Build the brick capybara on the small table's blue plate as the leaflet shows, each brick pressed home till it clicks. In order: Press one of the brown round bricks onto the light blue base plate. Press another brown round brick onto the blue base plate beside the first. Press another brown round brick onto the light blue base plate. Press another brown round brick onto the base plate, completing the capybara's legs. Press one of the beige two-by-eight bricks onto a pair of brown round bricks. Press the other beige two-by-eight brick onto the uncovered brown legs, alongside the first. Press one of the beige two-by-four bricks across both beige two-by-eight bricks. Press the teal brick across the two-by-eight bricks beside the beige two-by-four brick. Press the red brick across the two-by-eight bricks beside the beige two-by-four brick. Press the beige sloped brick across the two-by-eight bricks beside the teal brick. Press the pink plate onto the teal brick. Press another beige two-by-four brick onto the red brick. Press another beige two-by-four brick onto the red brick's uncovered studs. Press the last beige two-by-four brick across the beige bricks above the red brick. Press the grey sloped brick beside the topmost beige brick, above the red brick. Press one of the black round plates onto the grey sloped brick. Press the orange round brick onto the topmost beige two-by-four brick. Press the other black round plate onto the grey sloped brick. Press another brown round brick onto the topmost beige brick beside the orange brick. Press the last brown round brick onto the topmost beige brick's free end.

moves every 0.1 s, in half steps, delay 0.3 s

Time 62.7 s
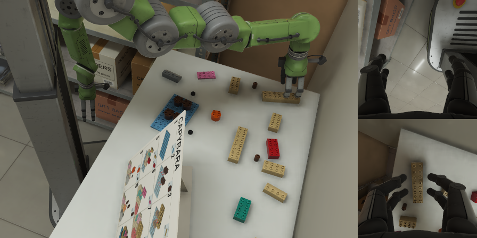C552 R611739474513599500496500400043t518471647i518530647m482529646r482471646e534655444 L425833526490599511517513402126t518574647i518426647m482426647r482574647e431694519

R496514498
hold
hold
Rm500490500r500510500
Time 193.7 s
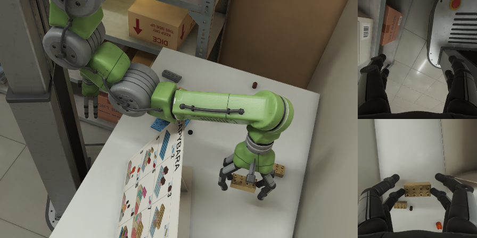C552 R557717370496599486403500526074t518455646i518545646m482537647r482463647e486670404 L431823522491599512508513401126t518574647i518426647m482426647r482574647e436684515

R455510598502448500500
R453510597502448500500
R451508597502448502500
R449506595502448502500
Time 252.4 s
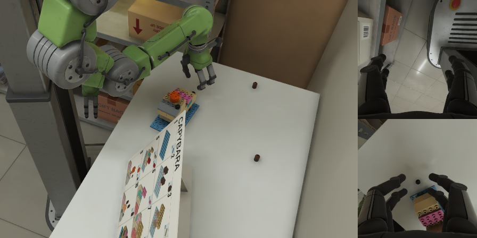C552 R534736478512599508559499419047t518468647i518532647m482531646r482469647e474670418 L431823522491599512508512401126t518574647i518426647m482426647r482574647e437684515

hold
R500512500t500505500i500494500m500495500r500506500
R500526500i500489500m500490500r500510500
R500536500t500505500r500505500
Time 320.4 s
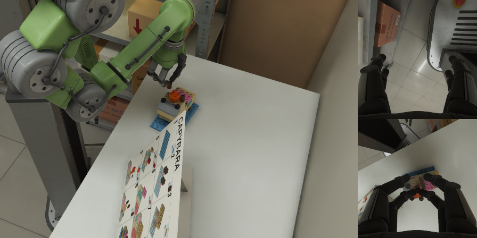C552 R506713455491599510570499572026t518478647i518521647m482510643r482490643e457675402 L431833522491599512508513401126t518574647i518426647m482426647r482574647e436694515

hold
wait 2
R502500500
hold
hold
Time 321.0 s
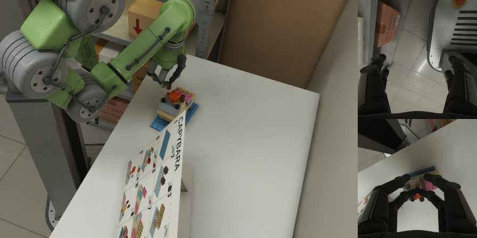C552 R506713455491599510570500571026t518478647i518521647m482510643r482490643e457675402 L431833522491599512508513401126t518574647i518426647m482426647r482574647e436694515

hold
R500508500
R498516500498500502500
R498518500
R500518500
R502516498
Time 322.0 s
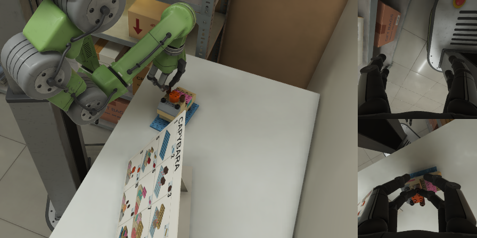C552 R506718455490599509570501571026t518478647i518521647m482510643r482490643e457678402 L431833522491599512508513401126t518574647i518426647m482426647r482574647e436694515

R500510500
R498514498
R498516498
R498514498
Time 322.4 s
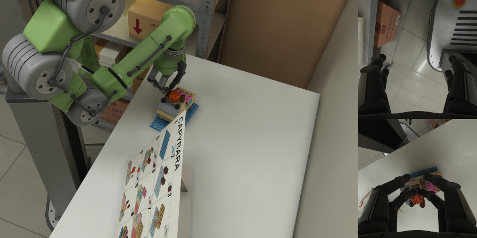C552 R506720455490599509570501571026t518478647i518521647m482510643r482490643e456679402 L431833522491599512508513401126t518574647i518426647m482426647r482574647e436694515

hold
hold
hold
hold
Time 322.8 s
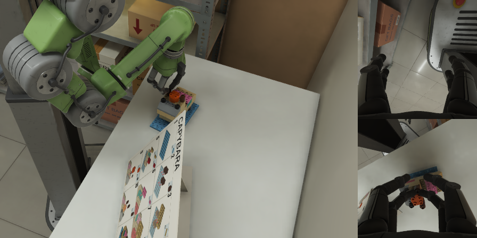C552 R506721455491599509570500571026t518478647i518521647m482510642r482489642e456680401 L431833522491599512508513401126t518574647i518426647m482426647r482574647e436694515

R500504498m500493497r500507497
R500498498m500499500r500501500
R502496500t500499500i500501500m500501500r500499500
R502496500t500498500i500502500m500502500r500498500
R500496500t500497500i500503500m500503500r500497500
R498494498t500499500m500506501r500494501
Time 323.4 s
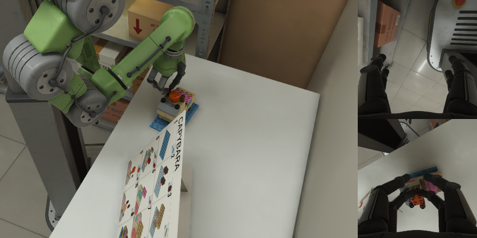C552 R506721455490599509570501572026t518478647i518521647m482510643r482489643e456679402 L431833522491599512507513401126t518574647i518426647m482426647r482574647e436694515

R500484498m500508503r500492503
R500472500m500509503r500492503
R500462500r500494503
R500458500m500505502r500496502
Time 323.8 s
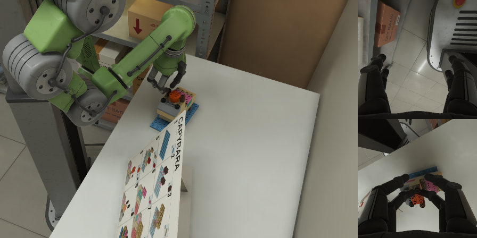C552 R506719455490599509570501571031t518476647i518523647m482513643r482486643e456679402 L431833522491599512508513401126t518574647i518426647m482426647r482574647e436694515

R502472500m500503501r500497501
hold
hold
hold
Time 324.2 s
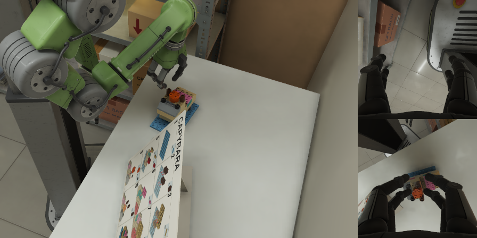C552 R506712455490599509570501571031t518476647i518524647m482522646r482478646e457674402 L431833522491599512508513401126t518574647i518426647m482426647r482574647e436694515

R508488508504500496500t500495500i500505500m500506500r500494500
R520474520508500492500t500489500i500511500m500511500r500489500
R532456536512500490500t500486500i500514500m500514500r500486500
R541442546516500486500t500490500i500510500e530488524
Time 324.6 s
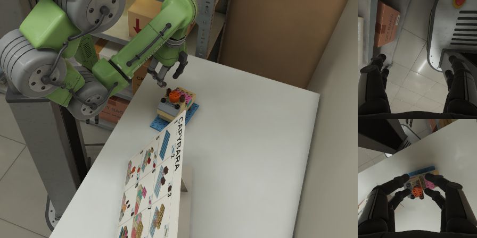C552 R506711455490599509570501571031t518476647i518524647m482523646r482477647e457674403 L431833522491599512508513401126t518574647i518426647m482426647r482574647e436694515

R547436551518500484500e530486526
R545440549518500484500r500498500e530486524
R536454538514500486500e522492520
R522468524510500492500
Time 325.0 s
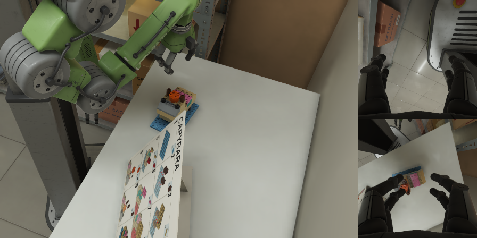C552 R513702463497598518570489571056t518463647i518536647m482536647r482464647e462673406 L431833522491599512508513401126t518574647i518426647m482426647r482574647e436694515

R510484510
R502496502502500498500
hold
hold
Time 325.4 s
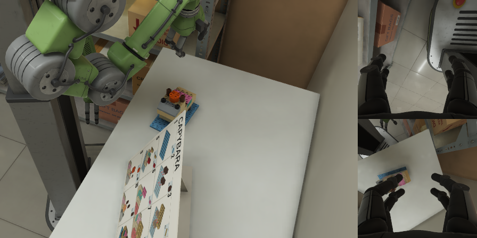C552 R521691472506596528568475569059t518462647i518537647m482538646r482462647e467670411 L431833522491599512508513401126t518574647i518426647m482426647r482574647e436694515

hold
hold
hold
hold
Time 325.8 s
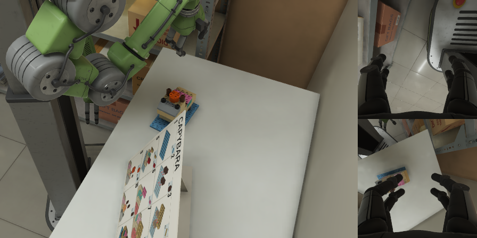C552 R521691472507596528568475569059t518462647i518537647m482538646r482462647e467671411 L431833522491599512508513401126t518574647i518426647m482426647r482574647e436694515

hold
hold
hold
hold
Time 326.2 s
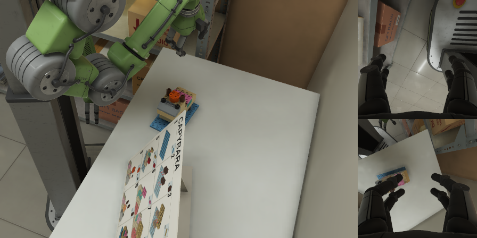C552 R521691472507596528568474569059t518462647i518537647m482538646r482462647e467671411 L431833522491599512508513401126t518574647i518426647m482426647r482574647e436694515

hold
hold
hold
hold
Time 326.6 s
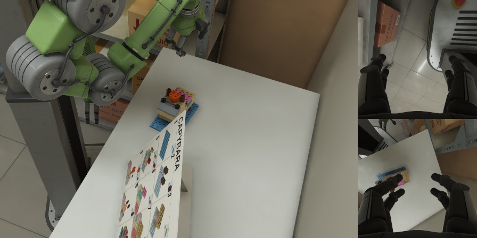C552 R521691472507596528568474569059t518462647i518537647m482538646r482462647e467671411 L431833522491599512508513401126t518574647i518426647m482426647r482574647e436694515

done
